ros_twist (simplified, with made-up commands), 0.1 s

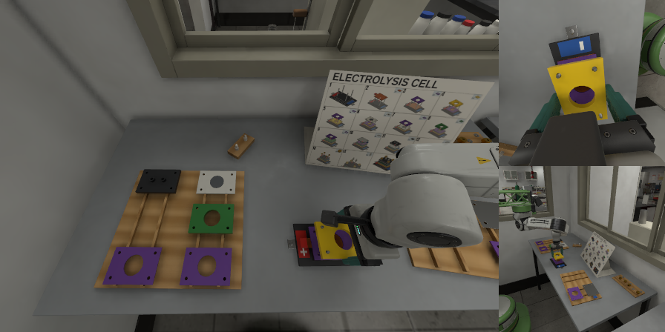R 582 -32 86, 0 0 -100, -100 -4 0, 83. Base. Camera 511 197 529, 52 2 -85, 3 -100 0

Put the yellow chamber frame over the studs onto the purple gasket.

twist: {linear: {x: 0.003, y: -0.001, z: -0.098}, angular: {x: 0.00, y: 0.00, z: 0.00}}
gripper: {position: 0.074}
cmd_vel: {linear: {x: 0.000, y: 0.000}, angular: {z: 0.00}}
